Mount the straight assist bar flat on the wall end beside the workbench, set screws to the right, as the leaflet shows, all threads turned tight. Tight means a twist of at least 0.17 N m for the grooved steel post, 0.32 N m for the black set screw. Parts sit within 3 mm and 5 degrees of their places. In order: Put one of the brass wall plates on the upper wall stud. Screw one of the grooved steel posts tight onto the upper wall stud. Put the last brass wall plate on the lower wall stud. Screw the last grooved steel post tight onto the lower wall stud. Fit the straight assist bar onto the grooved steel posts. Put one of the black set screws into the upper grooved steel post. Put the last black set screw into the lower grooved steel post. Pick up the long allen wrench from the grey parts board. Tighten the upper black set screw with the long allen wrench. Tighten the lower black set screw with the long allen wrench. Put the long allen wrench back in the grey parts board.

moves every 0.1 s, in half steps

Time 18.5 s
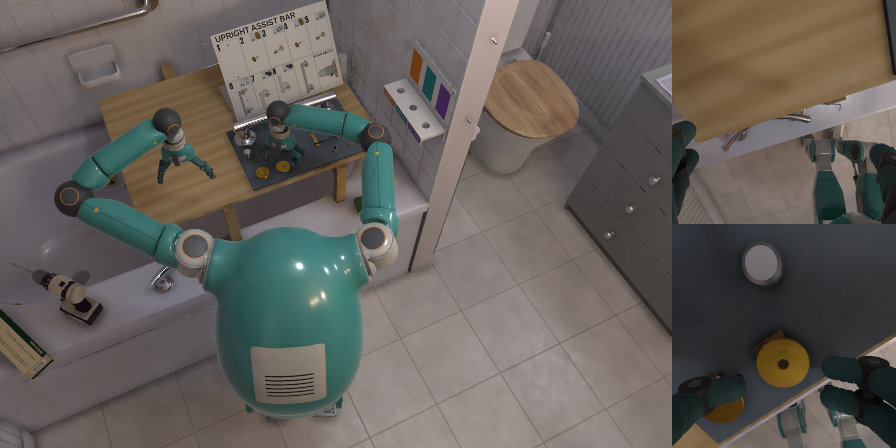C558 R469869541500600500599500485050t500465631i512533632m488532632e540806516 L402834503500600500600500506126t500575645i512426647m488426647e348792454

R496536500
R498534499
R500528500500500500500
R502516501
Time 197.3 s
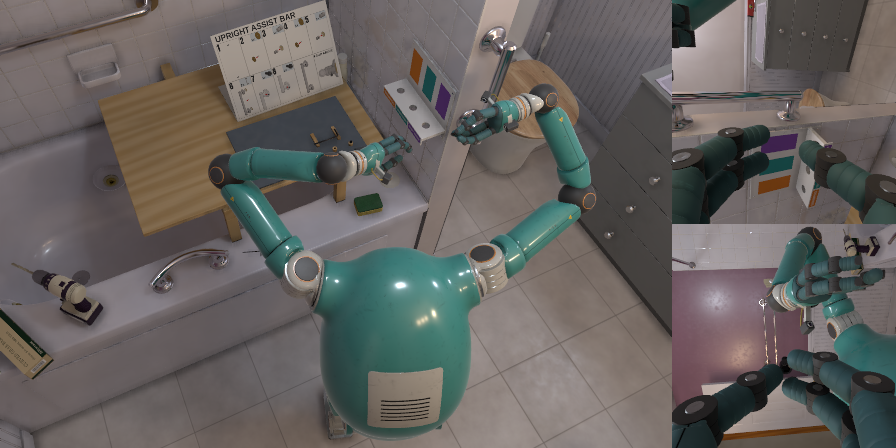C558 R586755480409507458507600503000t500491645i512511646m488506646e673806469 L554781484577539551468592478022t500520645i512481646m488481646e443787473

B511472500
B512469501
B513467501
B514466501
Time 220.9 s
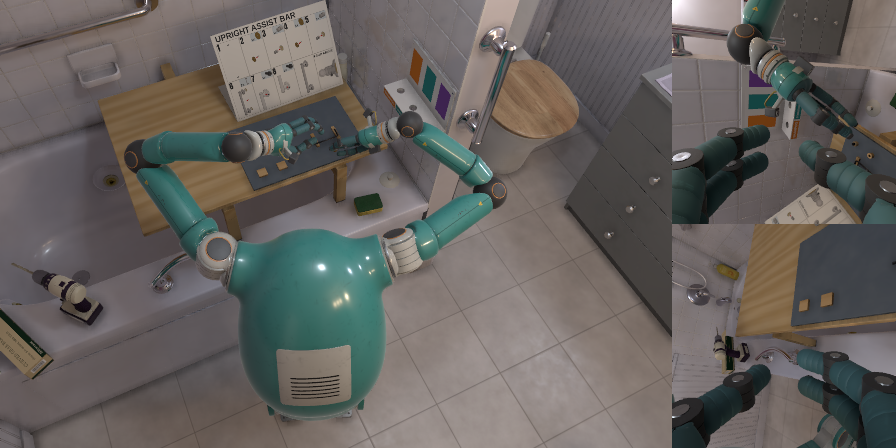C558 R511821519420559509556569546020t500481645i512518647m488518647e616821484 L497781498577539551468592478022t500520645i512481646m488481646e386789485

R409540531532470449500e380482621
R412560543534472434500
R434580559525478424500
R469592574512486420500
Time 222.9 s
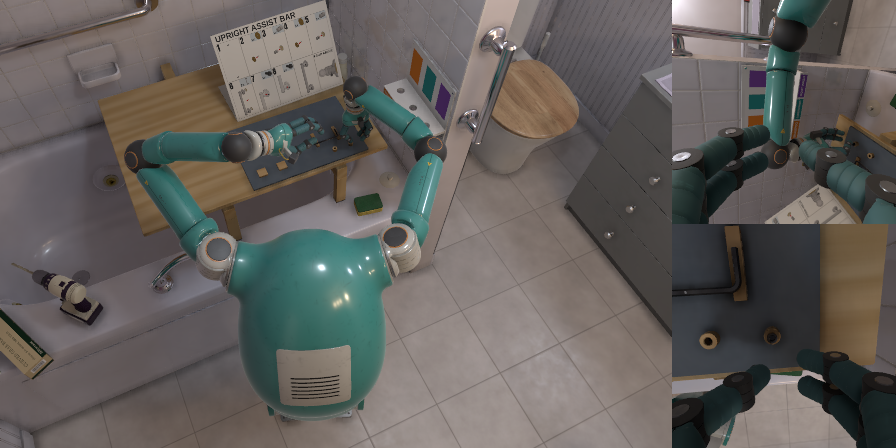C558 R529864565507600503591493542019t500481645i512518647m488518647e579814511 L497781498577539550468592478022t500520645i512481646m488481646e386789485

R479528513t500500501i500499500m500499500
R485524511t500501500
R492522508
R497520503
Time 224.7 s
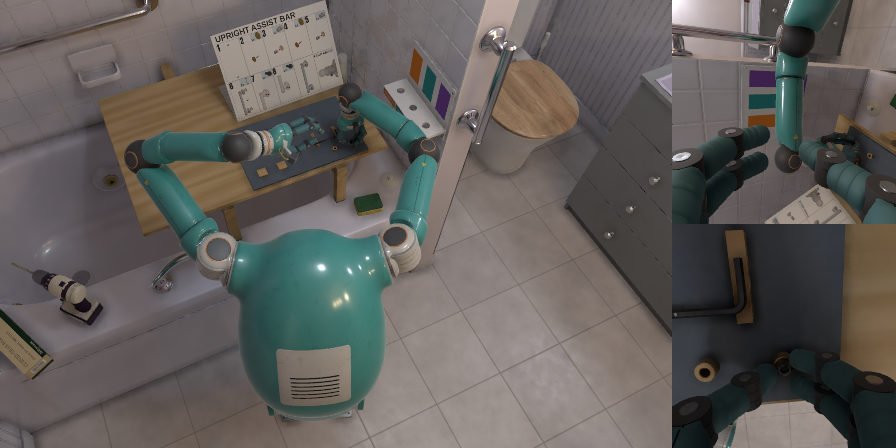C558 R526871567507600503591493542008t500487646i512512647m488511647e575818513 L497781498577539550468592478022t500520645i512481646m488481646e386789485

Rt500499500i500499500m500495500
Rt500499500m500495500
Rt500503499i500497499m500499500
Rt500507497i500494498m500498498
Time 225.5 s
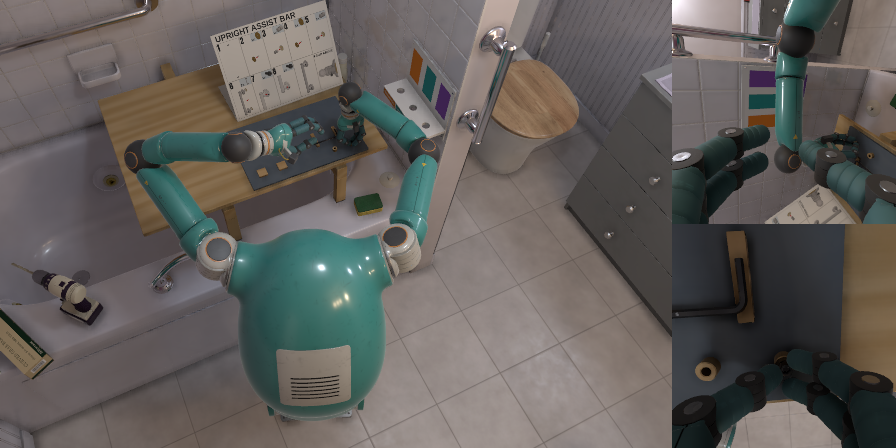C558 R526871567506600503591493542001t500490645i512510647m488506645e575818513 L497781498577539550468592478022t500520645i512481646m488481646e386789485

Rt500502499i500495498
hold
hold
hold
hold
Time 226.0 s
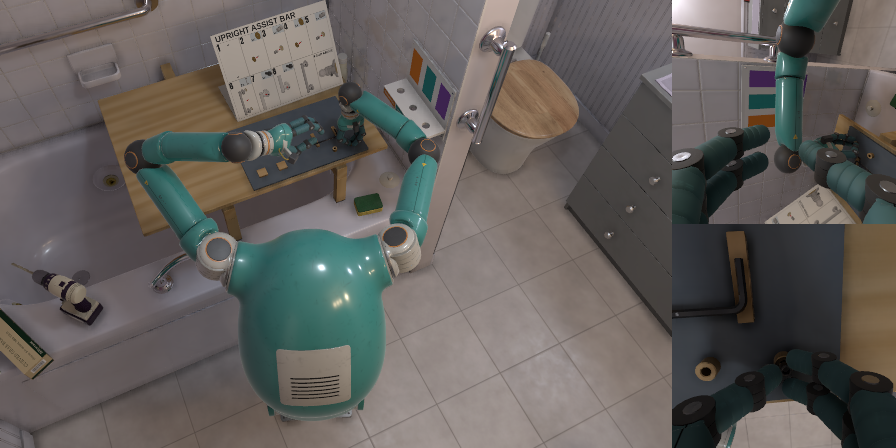C558 R526871567506600503591493542001t500490644i512510647m488506645e575818513 L497781498577539550468592478022t500520645i512481646m488481646e386789485

R500500500
hold
R500500500
R500498500t500502500
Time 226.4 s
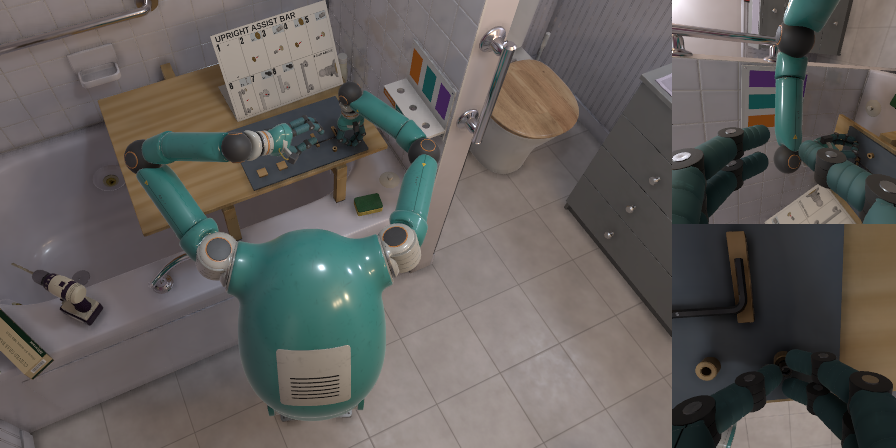C558 R526871567507600503591493542000t500490644i512509646m488506645e575818513 L497781498577539550468592478022t500520645i512481646m488481646e386789485

R500496500t500501500i500497499m500501500
R500496500
R500494500
R500492500
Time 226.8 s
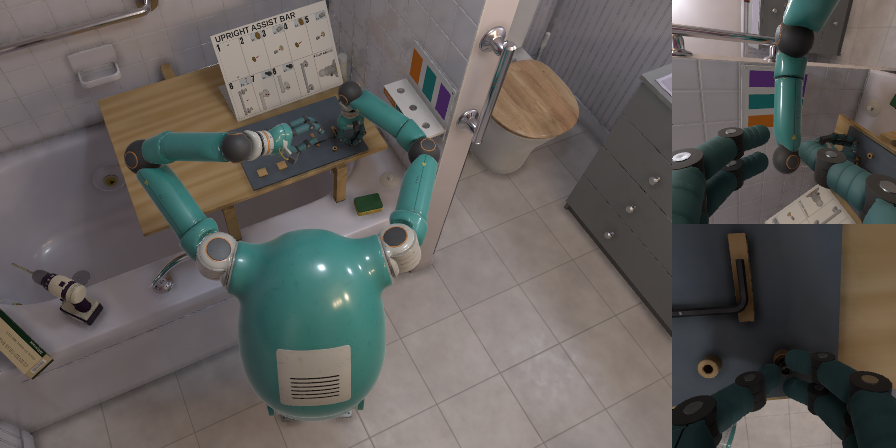C558 R526870567507600503591493542001t500490645i512509646m488506645e575817513 L497781498577539550468592478022t500520645i512481646m488481646e386789485

R500490500
hold
R500496500
hold
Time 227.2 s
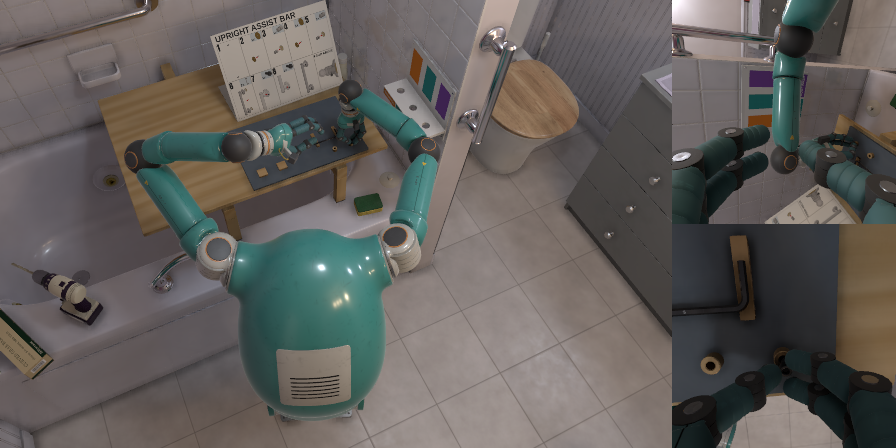C558 R526869567507600503591493542001t500490645i512509646m488506645e575817513 L497781498577539550468592478022t500520645i512481646m488481646e386789485

R500500500
hold
hold
R499486497
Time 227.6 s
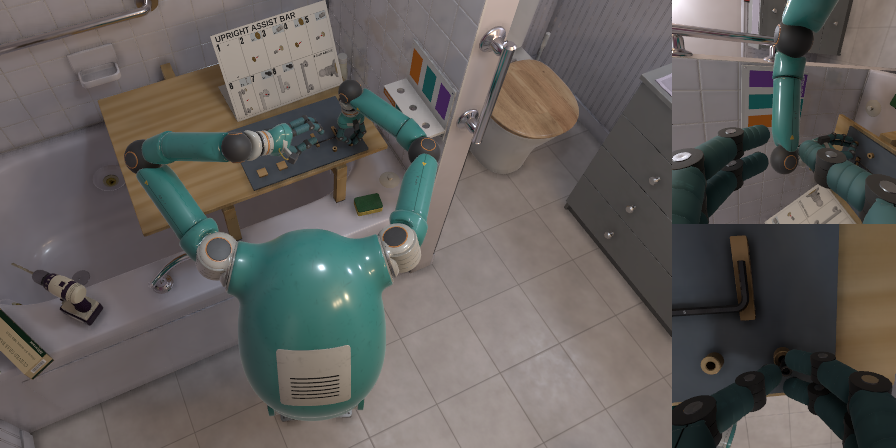C558 R526868566507600503591493542001t500490645i512509646m488506645e575816513 L497781498577539550468592478022t500520645i512481646m488481646e386789485

R498470490499496502500
R489460474497484501500
R483458452497472501500
R477464421495456502500
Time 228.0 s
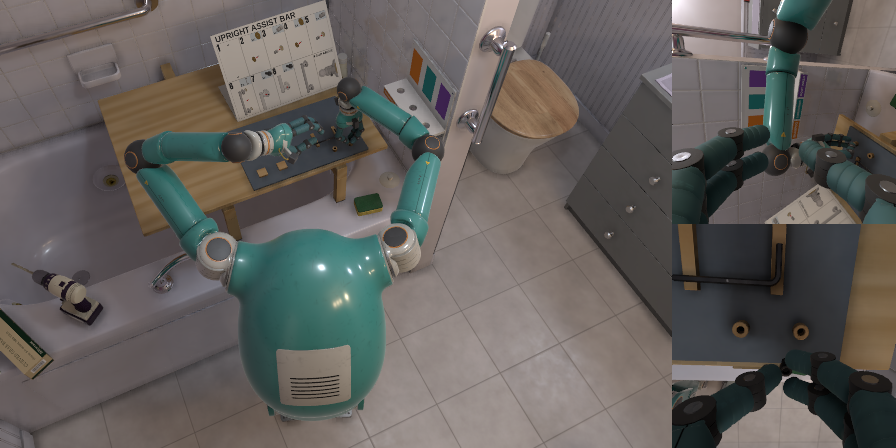C558 R524861561505600503585494552001t500490645i512509646m488507645e577813512 L497781498577539550468592478022t500520645i512481646m488481646e386789485

R474476391494442504500
R478490371491440516500
R485496361489446532500
R493486361486462555500
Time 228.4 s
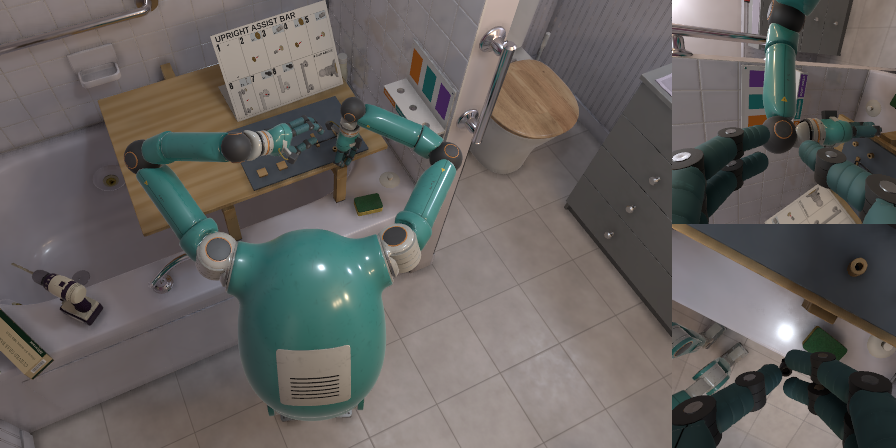C558 R518857531487599496553510584001t500490645i512509646m488507645e590815507 L497781498577539550468592478022t500520645i512481646m488481646e386789485

R501468364481482572500t500502500e629522411
R512446377476500577500i500497499m500499500e639504381
R522430390471514575500t500503499
R526426402458520565500t500503499
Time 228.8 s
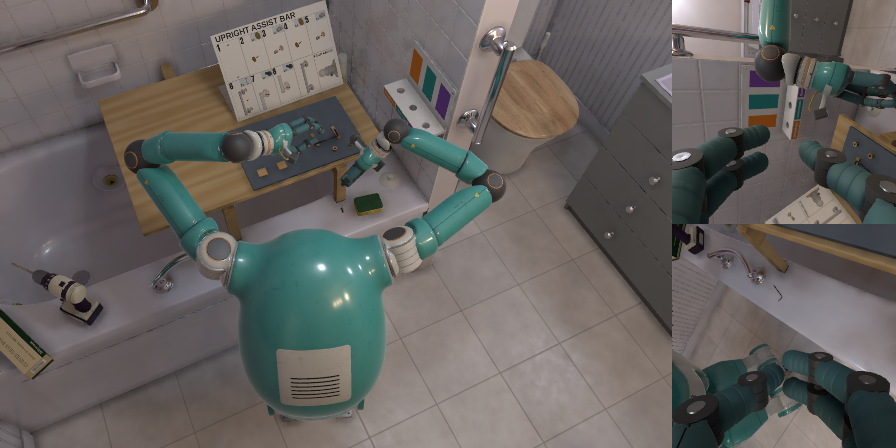C558 R521844505438577482539550577000t500492645i512507646m488506645e617815483 L497781498577539550468592478022t500520645i512481646m488481646e386789485

R526428413443518552500i500498500m500499500
R521438439445512538500m500499500
R510466476468506519500m500499500
Rt500501500m500499500
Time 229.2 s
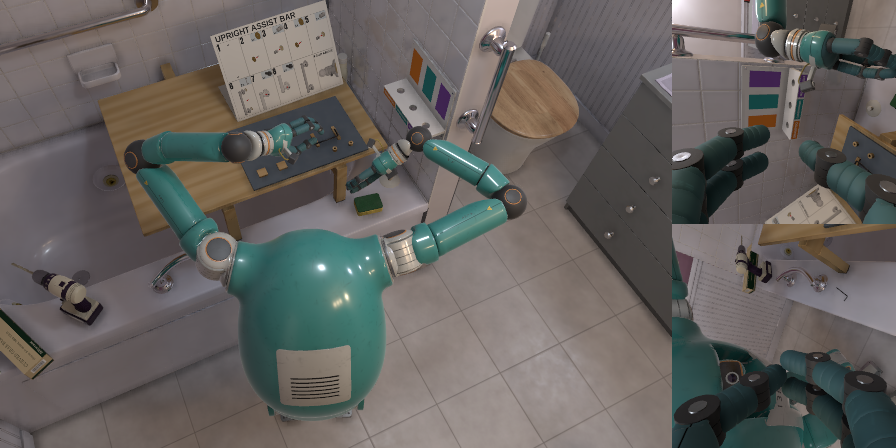C558 R523833494422554468531577555000t500493644i512505646m488505645e627809466 L497781498577539550468592478022t500520645i512481646m488481646e386789485

Rm500499500
Ri500499500
R500500500t500502500m500498500
hold
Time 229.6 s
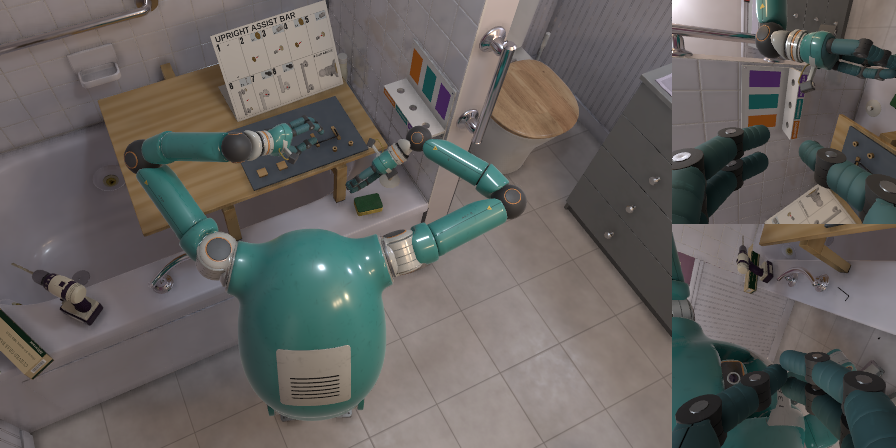C558 R523833494422554468531578555000t500494644i512505646m488505646e627809466 L497781498577539550468592478022t500520645i512481646m488481646e386789485

R500500500t500502499i500498499
Rt500502499m500498499
hold
Rt500501500i500499500m500499500
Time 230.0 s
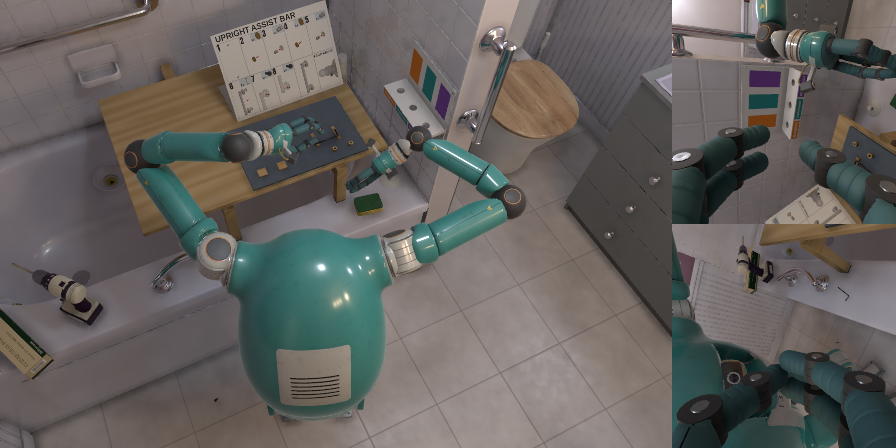C558 R523833494422554468531578555000t500494644i512505645m488504646e627809466 L497781498577539550468592478022t500520645i512481646m488481646e386789485

Rm500499500
hold
hold
hold
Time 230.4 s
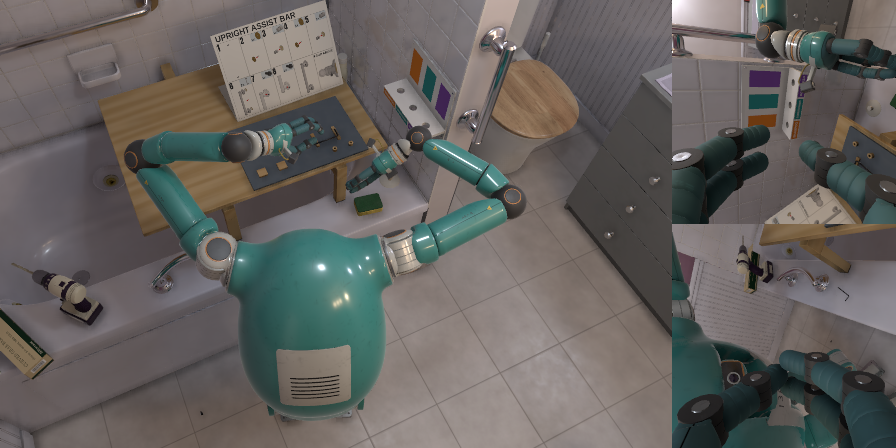C558 R523833494422554468531578555000t500494645i512505646m488504646e627809466 L497781498577539550468592478022t500520645i512481646m488481646e386789485

hold
hold
hold
hold
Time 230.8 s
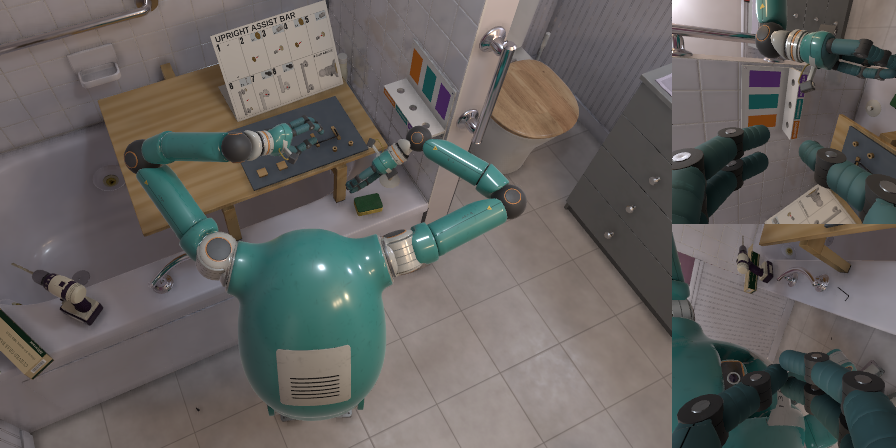C558 R523833494422554468531578555000t500494645i512505646m488504646e627809466 L497781498577539550468592478022t500520645i512481646m488481646e386789485

hold
hold
hold
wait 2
B499501502
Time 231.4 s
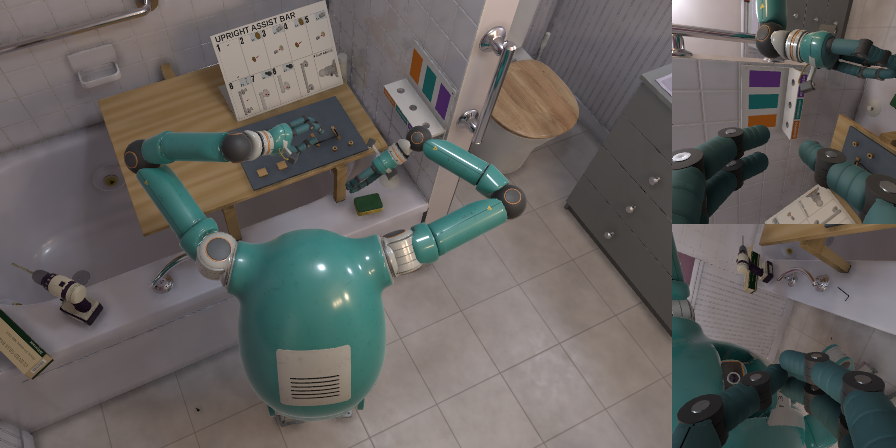C558 R523833494422554468531578555000t500494645i512505646m488504646e627809466 L497781498577539550468592478022t500520645i512481646m488481646e386789485

B495502511
B488505523
B482508536
B476510548
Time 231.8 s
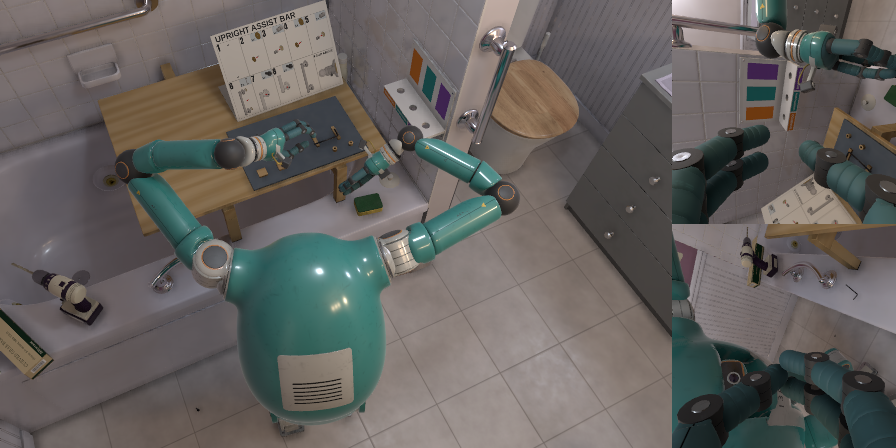C558 R516834491424553463527578557000t500494645i512505646m488504646e621809470 L490781494574539555469592476022t500520645i512481646m488481646e379789473

B471512558
B466514565
B463515571
B462515575
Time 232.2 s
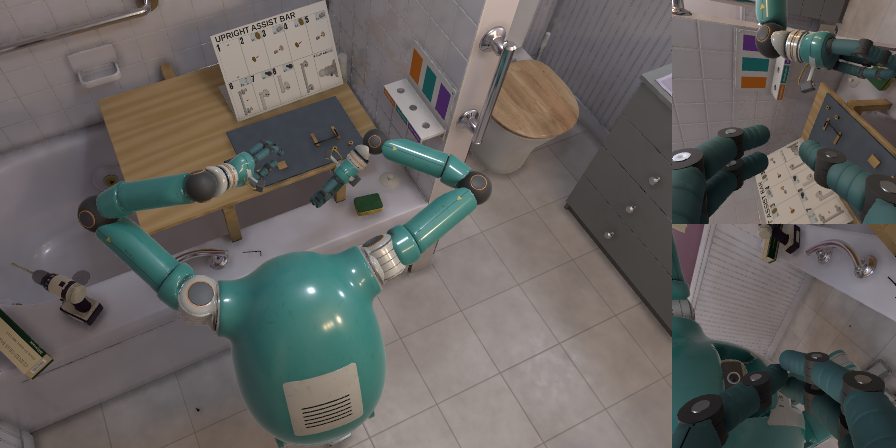C558 R495834479433554449516578561000t500494645i512505646m488504646e602809478 L469781476562539568474592471022t500520645i512481646m488481646e365789435

B461515576
B462514575
B463514572
B466513567
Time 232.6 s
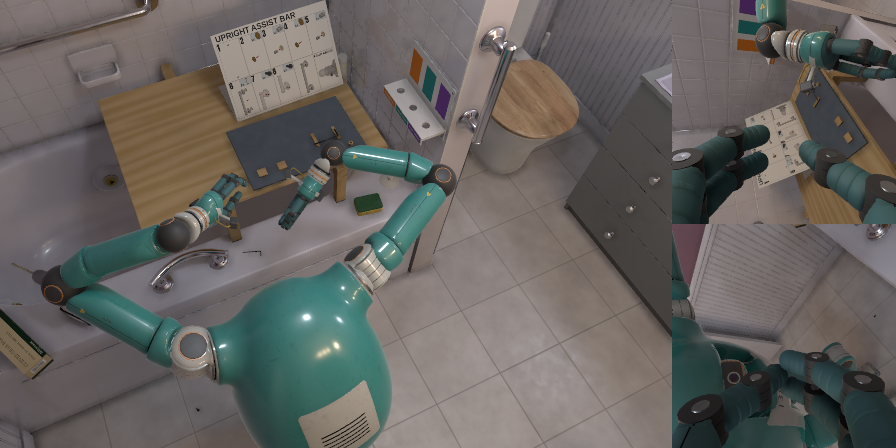C558 R477833462444554436503578563000t500494645i512505646m488504646e579809483 L452781454547539579481592466022t500520645i512481646m488481646e357789388

B470512559
B475510549
B481508538
B487506526
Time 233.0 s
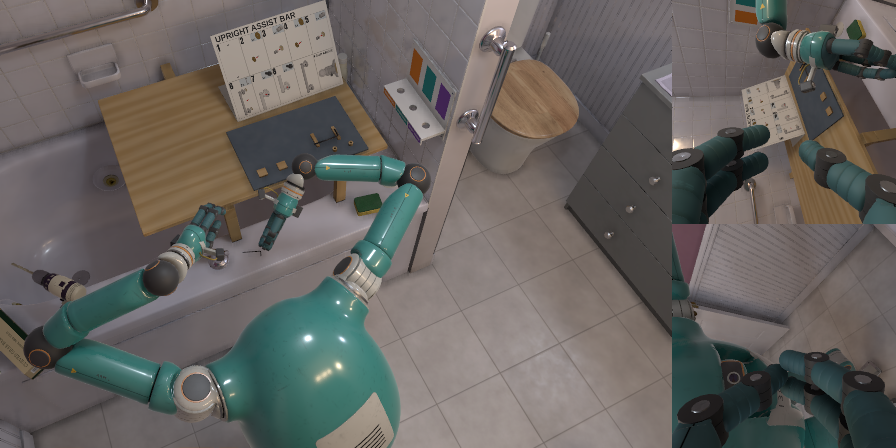C558 R464833446456554428493578563000t500494645i512505646m488504646e563809483 L441781433533539586486592464022t500520645i512481646m488481646e358789355

B494503514
hold
hold
hold
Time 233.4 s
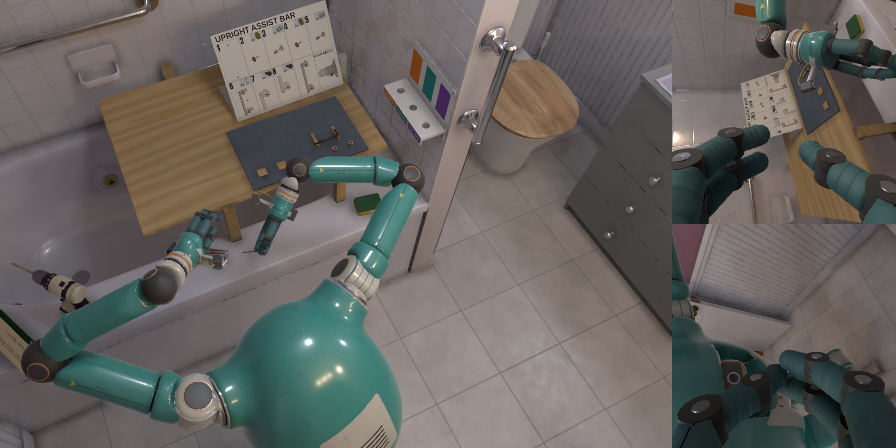C558 R462834442458554427490578562000t500494645i512505646m488504646e561809483 L439781429530539587488592463022t500520645i512481646m488481646e359789350

hold
hold
hold
L504504500497502497500
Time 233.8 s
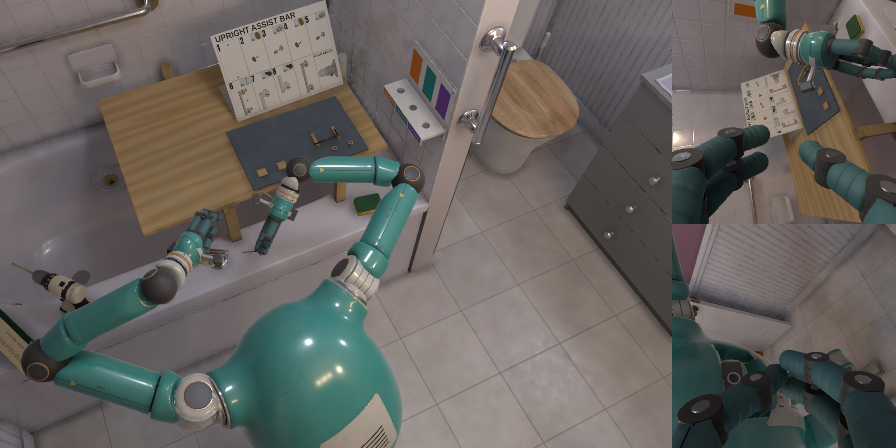C558 R462833442458554427490578562000t500494645i512505646m488504646e561809483 L439781429530539587488592463022t500520645i512481646m488481646e359789350

L510510498493504491500
L518514494489506485500e496506498
L525518493485508479500e495506496
L531520489479510472500e496510500
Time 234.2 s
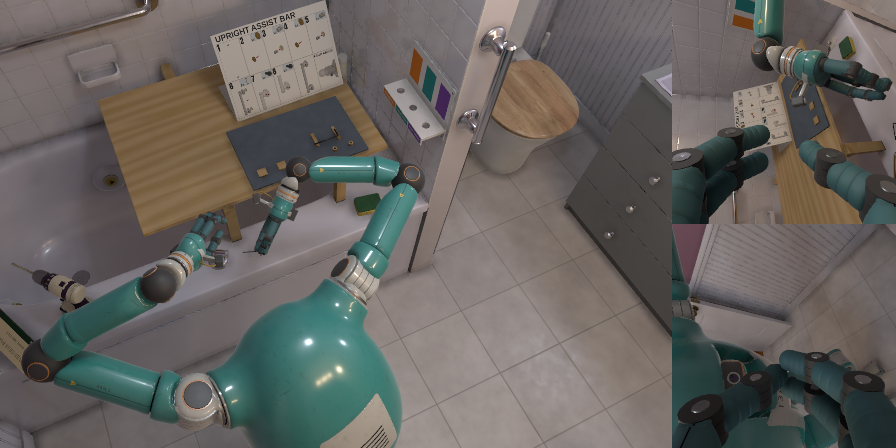C558 R462833442458554427490578562000t500494645i512505646m488504646e561809483 L443784428538542583496590456022t500520645i512481646m488481646e358790350

L534522486475512466500e496514500
L539520484472514458500e494516498
L543516479466514451500e493518497
L544510477460512444500e494520500
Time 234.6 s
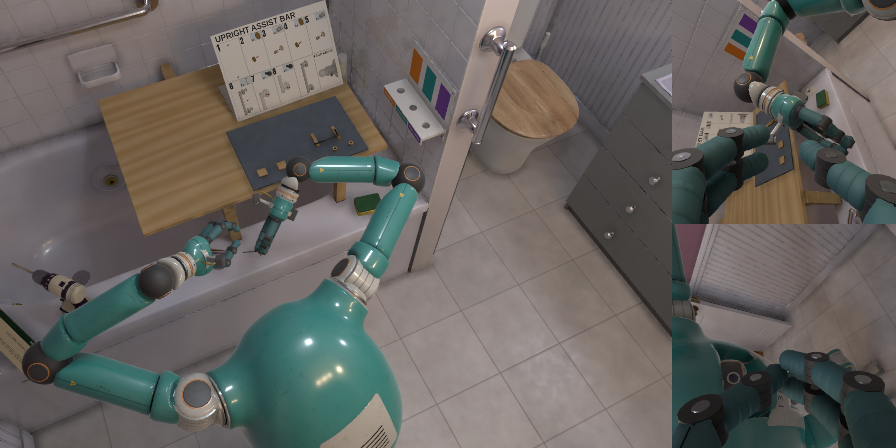C558 R462833442458554427490578562000t500494645i512505646m488504646e561809483 L451788424558543569517576438022t500520645i512481646m488481646e357793350

L542500477457512436500e492524494
L539488479453510430500e493526497
L530476485449508426500e493526497
L520466493443504420500e494530500
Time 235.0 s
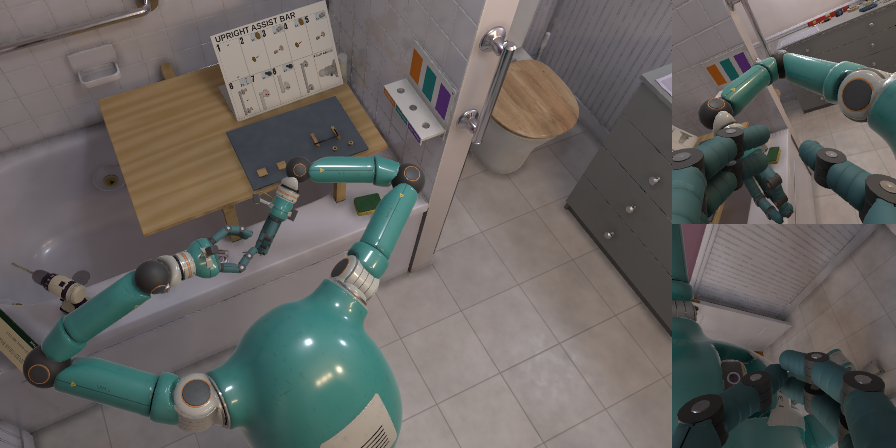C558 R462834442458554427490578562000t500494645i512505646m488504646e561809483 L460786419582528551541534415022t500520645i512481646m488481646e356798350

L506454507439500414500e492530494
L489450521436498410500e492532494
L467450538432494409500e493536497
L446458556429488405500e492534492
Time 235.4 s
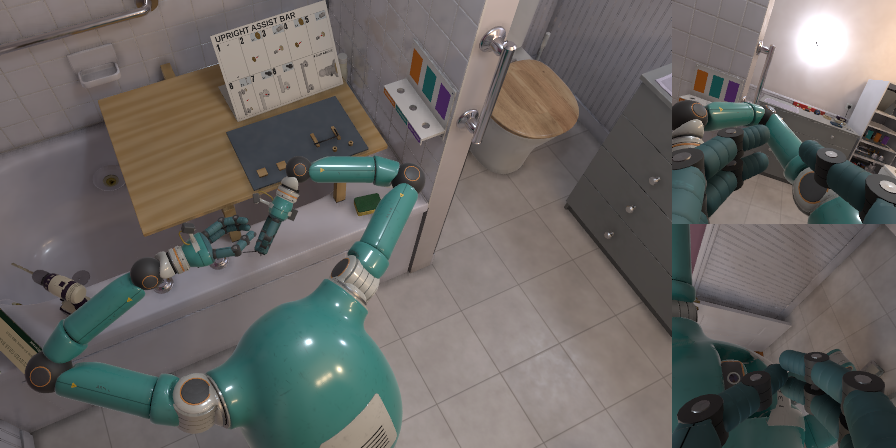C558 R462833442458554427490578562000t500494645i512505646m488504646e561809483 L458774423588493547541462417022t500520645i512481646m488481646e354805349

L429474572427484404500e496532494
L407494587425480404500
L391520595424476403500
L379554597423470405500e498532490
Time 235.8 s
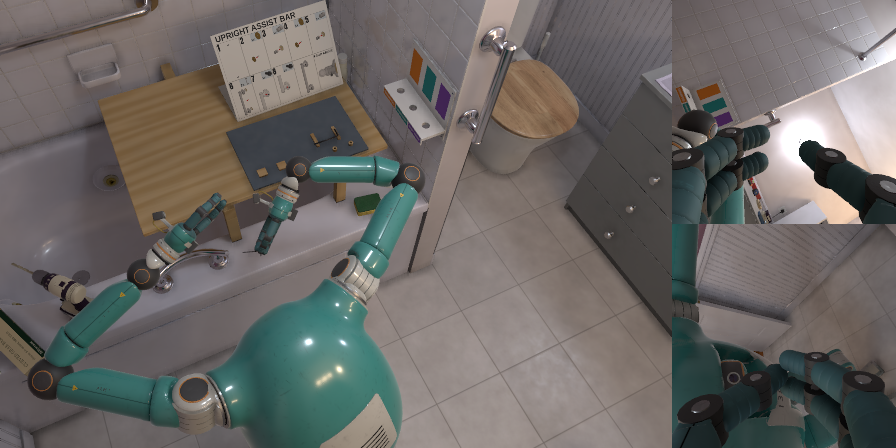C558 R462833442458554427490578562000t500494645i512505646m488504646e561809483 L438772442564469570500408460022t500520645i512481646m488481646e353812347

L374586593421466408500e495534487
L373620579421464410500
L379648560421460415500
L389670538423456420500e499526487
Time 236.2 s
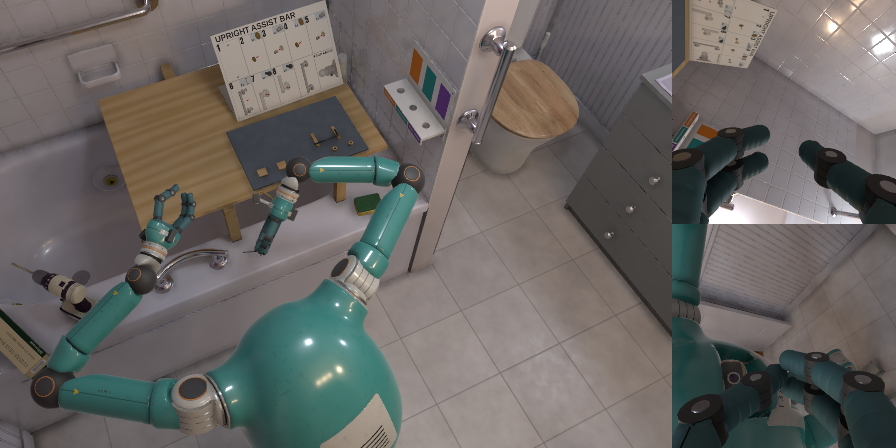C558 R462833442458554427490578562000t500494645i512505646m488504646e561809483 L410797460526490596442419507022t500520645i512481646m488481646e353818344

L401686513422454428500e500528489
L414702483422454439500
L423708450421454451500
L436704421420458462500
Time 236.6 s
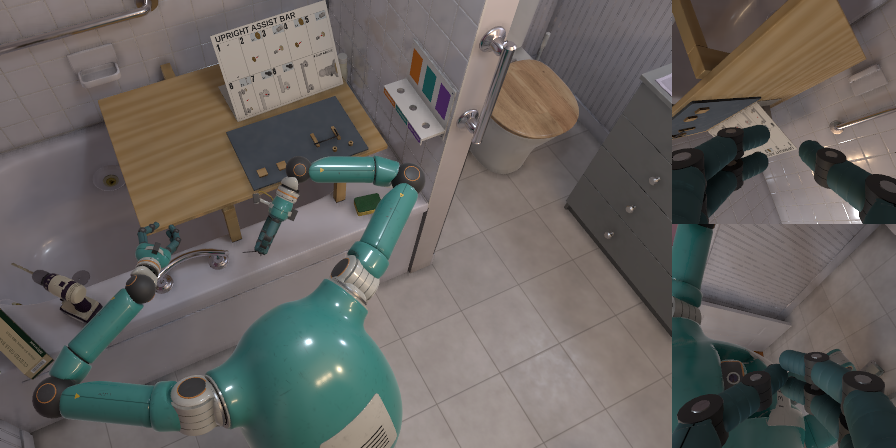C558 R462833442458554427490578562000t500494645i512505646m488504646e561809483 L390841457499541591408463515022t500520645i512481646m488481646e353824339

L448690398422460469500
L463668382424464475500
L475642374429468479500
L486618373437472480500
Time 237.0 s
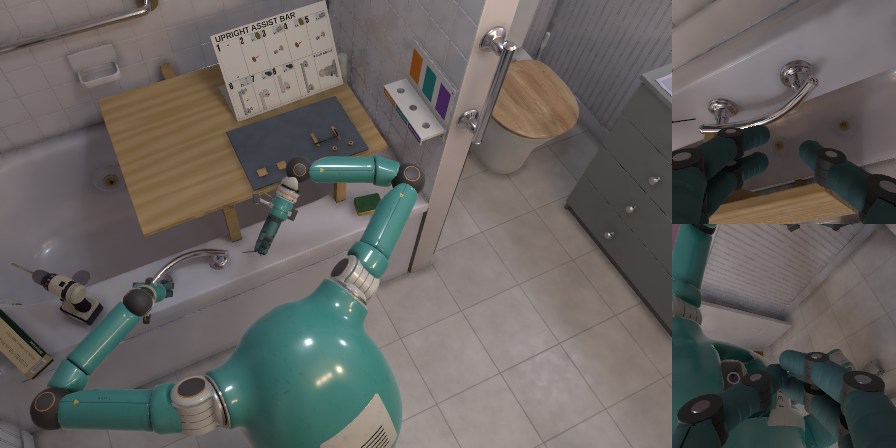C558 R462833442458554427490578562000t500494645i512505646m488504646e561809483 L381879432491584554401488502022t500520645i512481646m488481646e352825333

L495594378442476482500
L502572388447480486500
L503554404455484488500
L504538417463486489500
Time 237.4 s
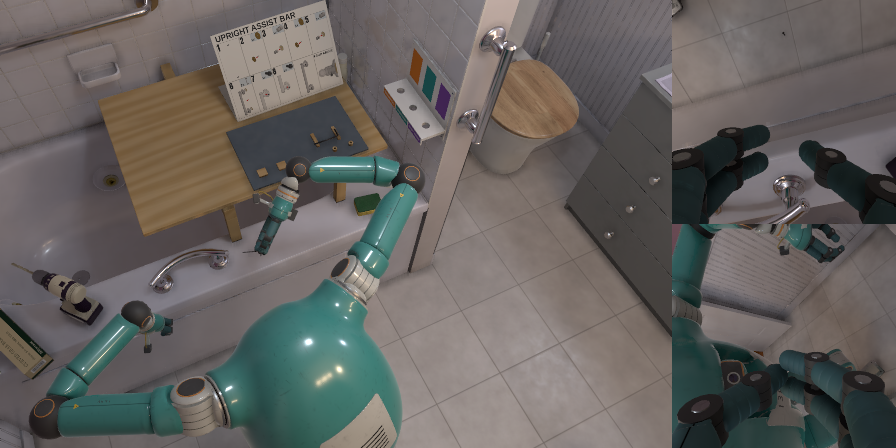C558 R462833442458554427490578562000t500494645i512505646m488504646e561809483 L381895409495598521401497490022t500520645i512481646m488481646e353826329

L506528435471490492500
L504518454480494496500
L503510473488496497500
hold
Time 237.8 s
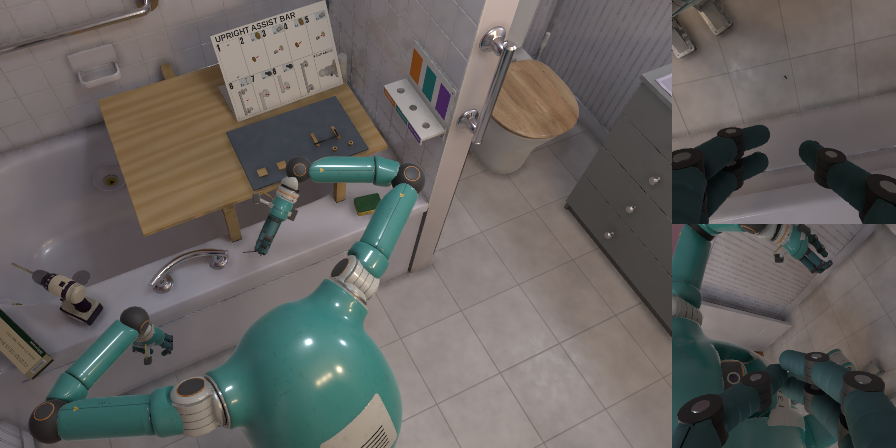C558 R462833442458554427490578562000t500494645i512505646m488504646e561809483 L382901395500600501401500483022t500520645i512481646m488481646e353826327

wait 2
L500500500
hold
Lt500502501i500498501m500499501
Lt500512504i500487504m500488504
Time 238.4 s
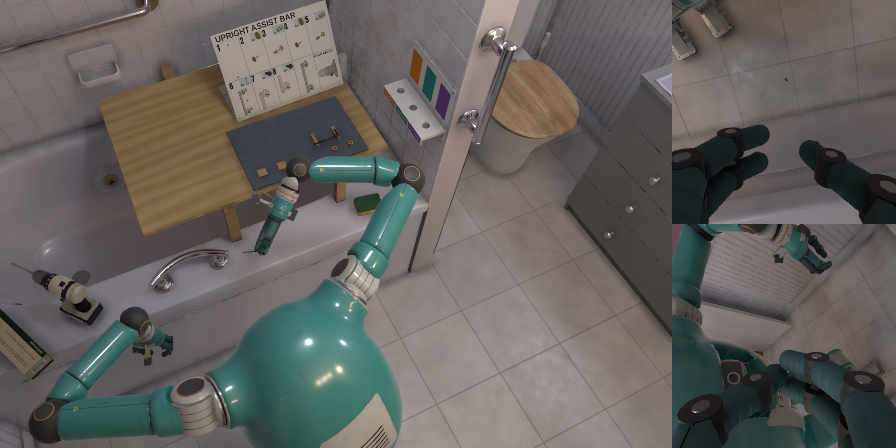C558 R462833442458554427490578562000t500494645i512505646m488504646e561809483 L382901395500600501401500483024t500521646i512480647m488480647e353826327

Lt500530505i500471504m500469505
Lt500546501i500454501m500458502
Lt500543497i500460498m500460498
Lt500527495i500470495m500471495
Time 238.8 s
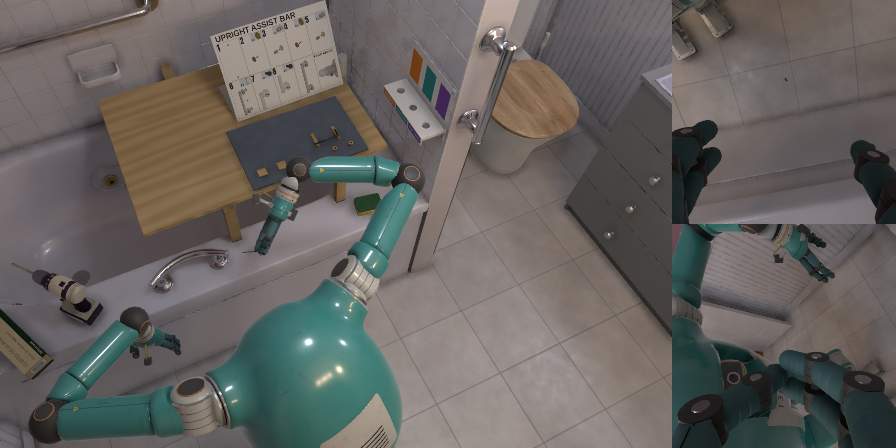C558 R462833442458554427490578562000t500494645i512505646m488504646e561809483 L382901395500600501401500483113t500567649i512436650m488437650e353826327

Lt500514496m500484496
hold
Lt500503499
L500506500t500494500i500506500m500506500
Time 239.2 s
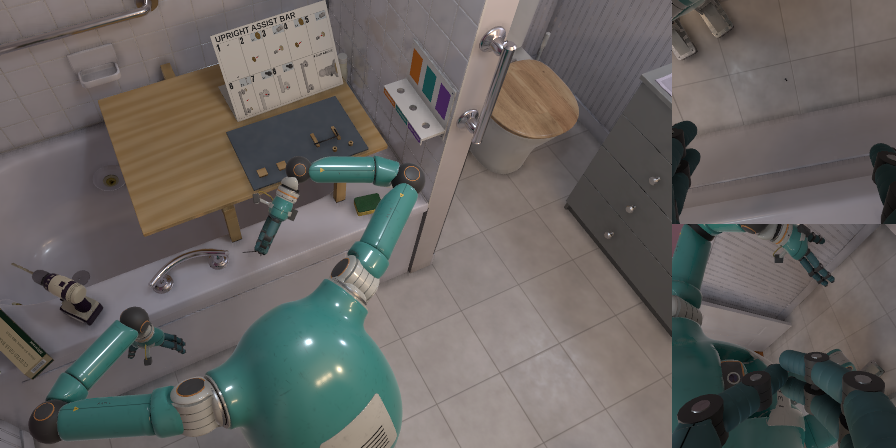C558 R462833442458554427490578562000t500494645i512505646m488504646e561809483 L382901395500600501401500483126t500575646i512427647m488427647e353826327

L500526500t500488500i500512500m500511500
L500552500498500499500t500489500i500512500m500511500
L500574500t500490499i500511499m500510499
L500590500t500493499i500511499m500510499
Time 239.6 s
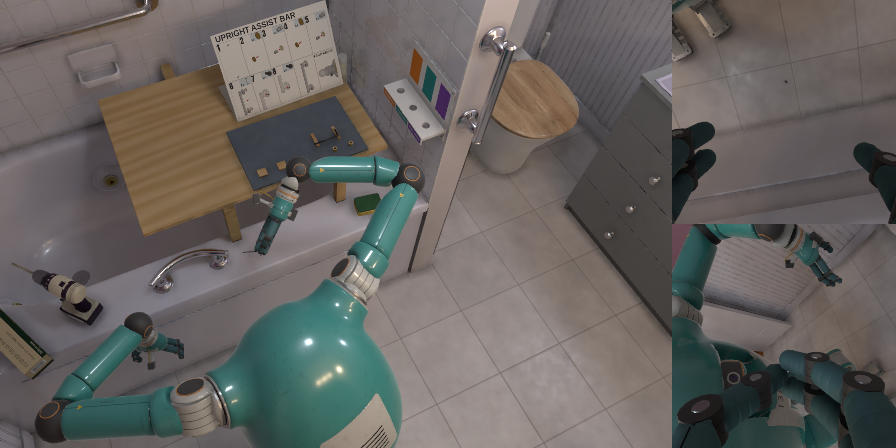C558 R462833442458554427490578562000t500494645i512505646m488504646e561809483 L382914395501600500401501483103t500561646i512442647m488441647e353832328

L500600500t500494500i500511500m500510500e509550515
L500602500t500494500i500512500m500511500
L500602500t500493500i500513496m500512498
L501602498t500492500i500512492m500511495
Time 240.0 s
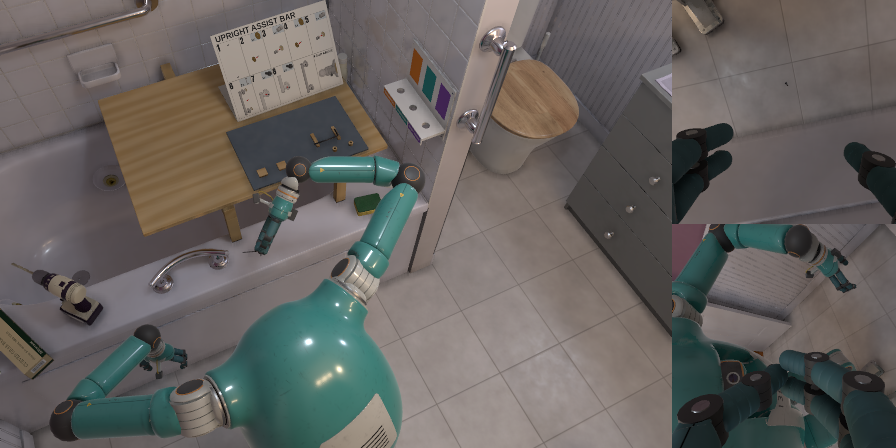C558 R462833442458554427490578562000t500494645i512505646m488504646e561809483 L382936395501600499401501483081t500554646i512457645m488454646e356844332

L500600500499500502500t500492500i500513485m500512489
L500594500t500492499i500512488m500513486
L500582500t500491495i500511492m500511489
L500564500t500491492i500511497m500510494
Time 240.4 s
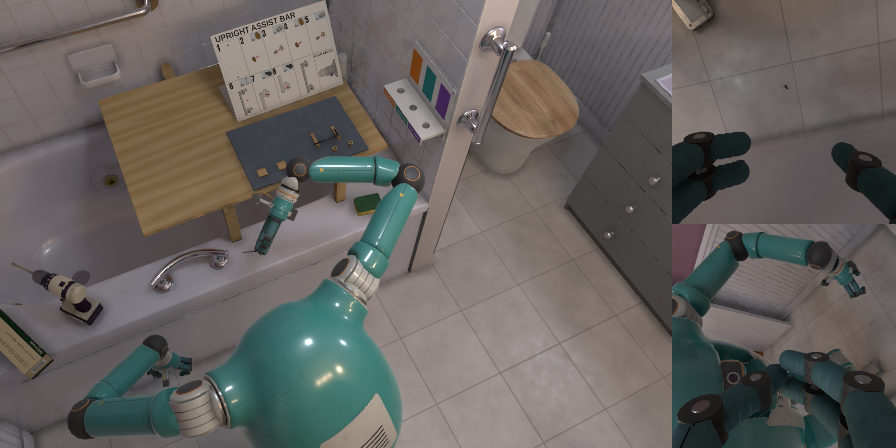C558 R462833442458554427490578562000t500494645i512505646m488504646e561809483 L382956395500600499402500483056t500543643i512471631m488470632e361856335

L500548500t500490488i500510499m500510498
L500532500t500488488i500506500m500511499
Lt500490491i500505499m500506499
L500502500t500492496i500504500m500505500
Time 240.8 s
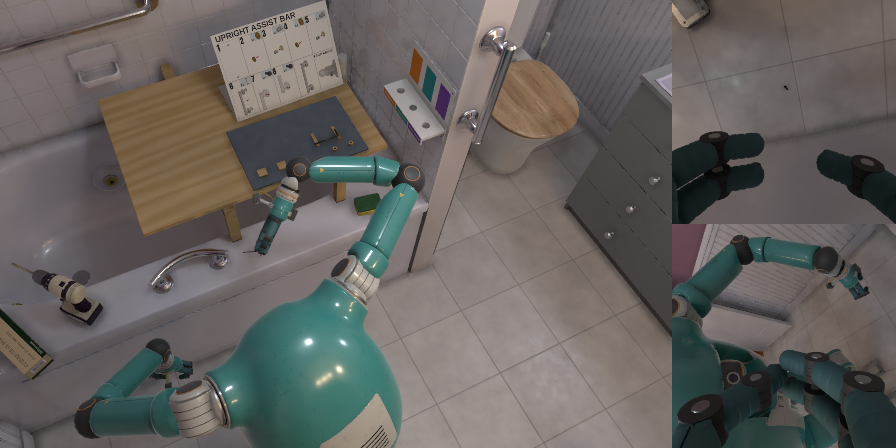C558 R462833442458554427490578562000t500494645i512505646m488504646e561809483 L382961395500600499402500483035t500531631i512479631m488479631e363860336

Lt500494499m500503500
Lt500495500
Lt500494500i500500499m500500499
Lt500494498i500503498m500503498
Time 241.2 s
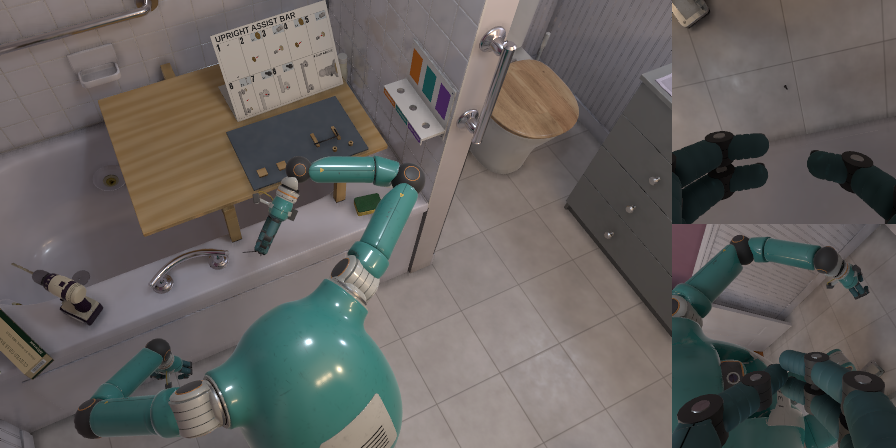C558 R462833442458554427490578562000t500494645i512505646m488504646e561809483 L382961395500600499402500483025t500523630i512482630m488482630e363860336

R500504500 L501504498t500495500i500501500m500501500
R500512500e498520504 L501512498t500496498i500504499m500504499e498510499
R500520500e498536506 L501520498t500500501i500499501m500499501e499524497
R500526500e498542506 L501526498t500499501e499534493
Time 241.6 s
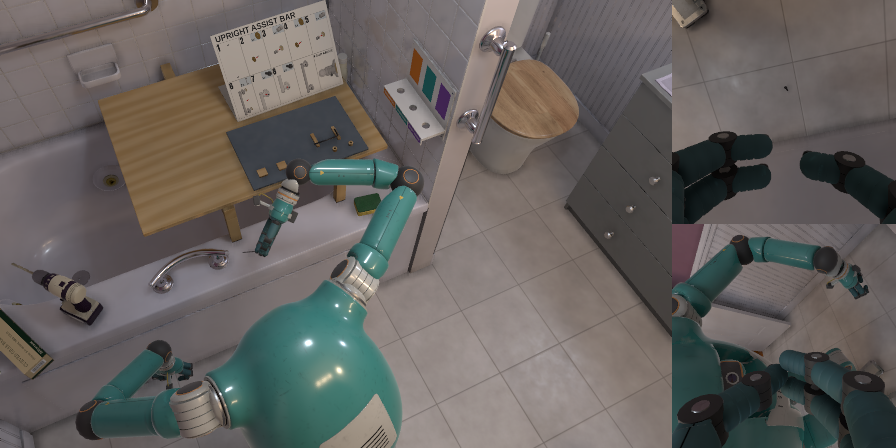C558 R462837442458554427490578562000t500494645i512505646m488504646e560813484 L382964394500600499402500483019t500520629i512484630m488484630e363863336

R500532500500500500500e498544506 L500534500t500500501e500542494
R500542500e498550506 L500542500e502548496
R500548500e498554506 L500548500e503550497
R500548500e498552504 L500548500e503550497
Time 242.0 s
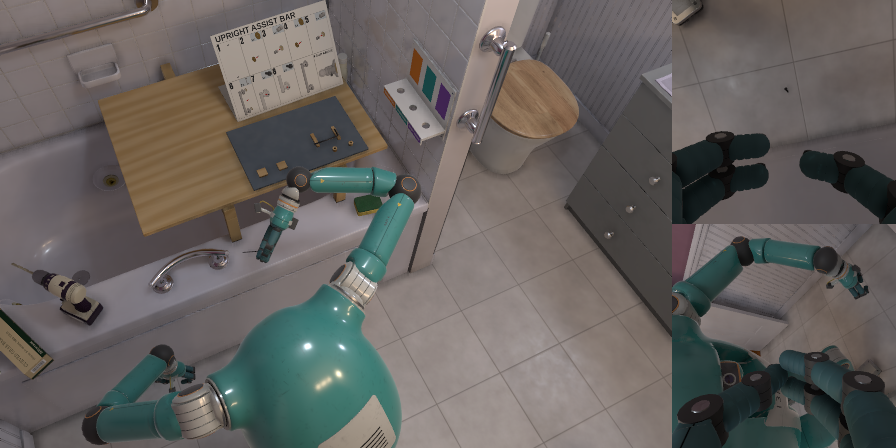C558 R462846442459554426491578562000t500494645i512505646m488504646e560824485 L382974394500600499402500483020t500519630i512482630m488482630e363873335

R499546502e498548504 L500546500e501548498
R499542502e498546504 L501542498e499546497
R500540500498500499500e498544504 L500538500500500500500e499544497
R501540498e498544504 L500540500e498544499
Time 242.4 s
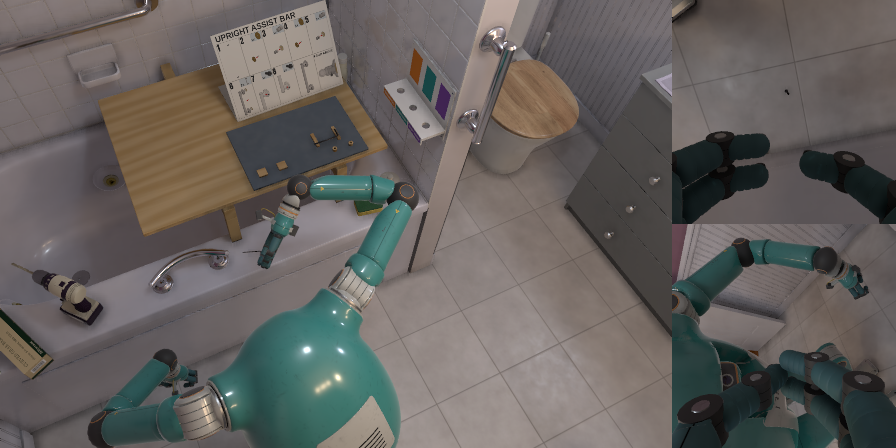C558 R462856443459553426491578562000t500494645i512505646m488504646e560834486 L383983394500600499402500483020t500519630i512482630m488482630e363883335

R498542499e498546506 L500544500e498546499
R497540501e498546506 L499540502e496546498
R500542500e498546504 L500540500e496546498
R500544500e498548504 L500544500e498548499
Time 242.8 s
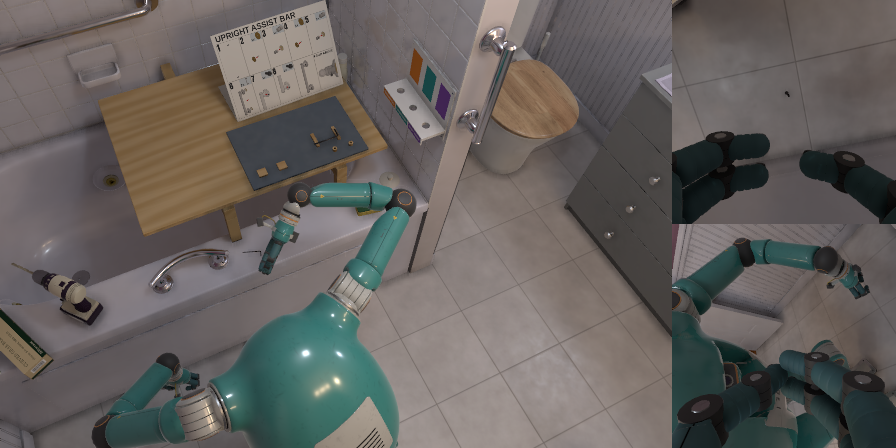C558 R462864442459553426491578561000t500494645i512505646m488504646e560844486 L383991394500600499402500483020t500519630i512482630m488482630e363893334

R500542500e498548506 L500544500e497546501
R500540500e498546506 L502540501e496544500
R500540500e498546506 L499538502e494544500
R500544500e497552507 L500542500e494548498
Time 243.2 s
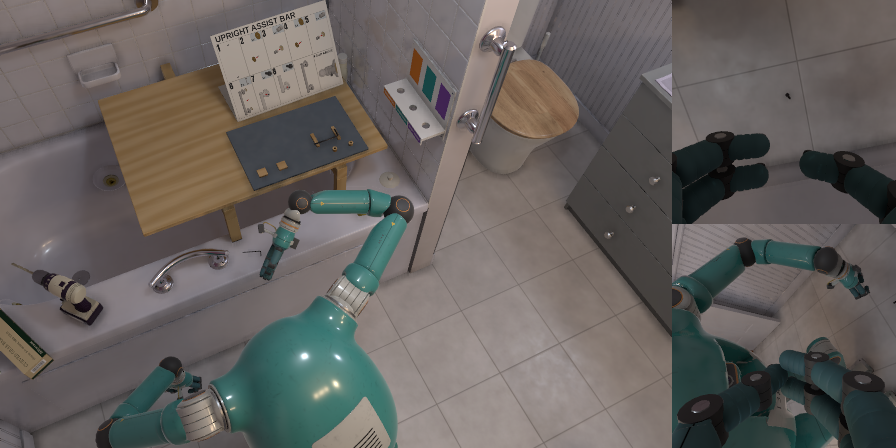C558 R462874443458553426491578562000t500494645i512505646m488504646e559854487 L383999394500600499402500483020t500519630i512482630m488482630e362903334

R500542500e495554507 L500542500e494548500
R500542500e495556507 L500542500e494548500
R500540500e494556508 L497540501500500500500e494546500
R500542500e494560508 L500542500e494548500
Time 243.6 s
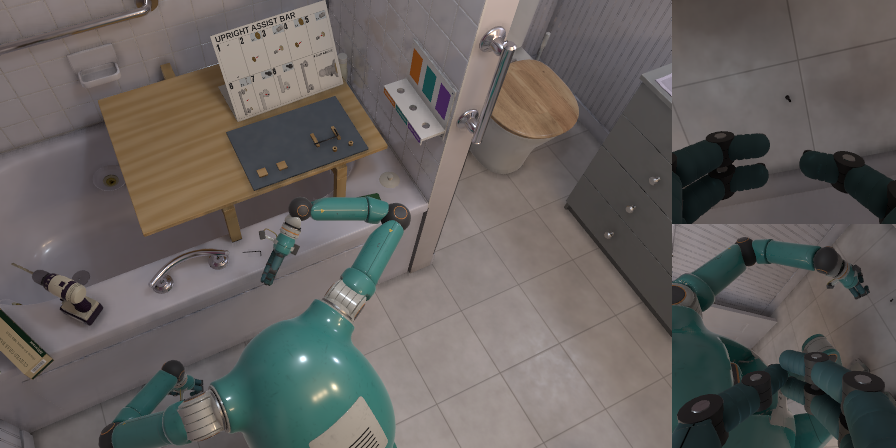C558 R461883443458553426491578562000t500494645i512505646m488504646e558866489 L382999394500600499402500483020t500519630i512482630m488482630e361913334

R500542500e494562508 L500542500e494550500
R500542500e492566510 L500542500e492550499
R500540500e492566510 L499540502e492548499
R502542501e492566510 L499540502e494548500
